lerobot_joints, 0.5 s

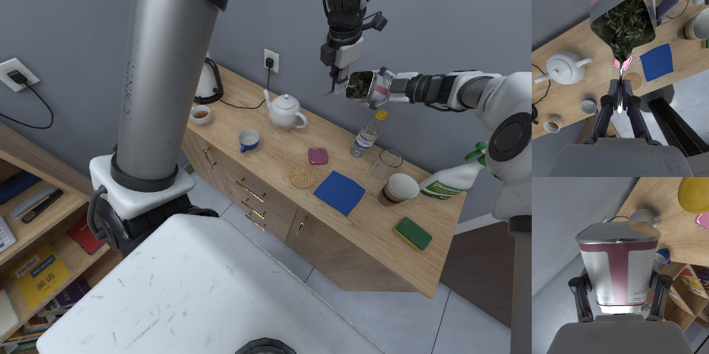R joints 115 -20 53 82 -58 -164, 719 139 283, 14 87 -48, -62 -29 -72, 73. L joints 150 -5 95 14 -44 147, 608 194 330, 20 -10 -97, -46 -89 0, 6. Torso joints 697. Camera 109 43 673, 39 31 -87, 63 -78 0
{"right_j1.pos": 115.5, "right_j2.pos": -19.6, "right_j3.pos": 53.1, "right_j4.pos": 82.2, "right_j5.pos": -58.3, "right_j6.pos": -163.6, "right_grip.pos": 76, "left_j1.pos": 150.0, "left_j2.pos": -5.0, "left_j3.pos": 94.8, "left_j4.pos": 13.7, "left_j5.pos": -43.5, "left_j6.pos": 146.7, "left_grip.pos": 6, "t1.pos": 697.4}

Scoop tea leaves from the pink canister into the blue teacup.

{"right_j1.pos": 115.5, "right_j2.pos": -19.6, "right_j3.pos": 53.1, "right_j4.pos": 82.2, "right_j5.pos": -58.2, "right_j6.pos": -163.6, "right_grip.pos": 62, "left_j1.pos": 152.4, "left_j2.pos": -3.8, "left_j3.pos": 98.8, "left_j4.pos": 13.0, "left_j5.pos": -42.0, "left_j6.pos": 146.1, "left_grip.pos": 0, "t1.pos": 697.4}
